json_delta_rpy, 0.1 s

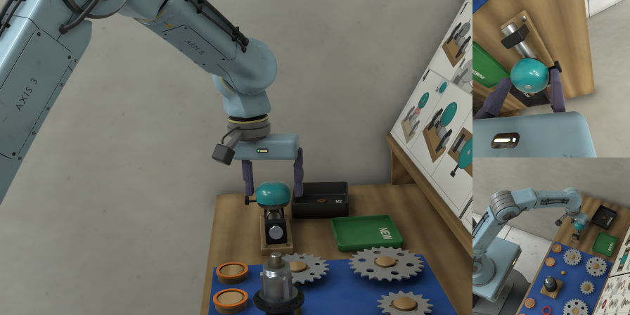R 435 388 84, -1 0 -100, -97 23 1, 69. Camera 440 -597 440, -3 96 -29, 100 0 -8

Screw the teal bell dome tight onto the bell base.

{"arm": {"position": {"x": 0.7, "y": -5.4, "z": 0.3}, "rotation": {"roll": 0.0, "pitch": 0.0, "yaw": 11.5}}}
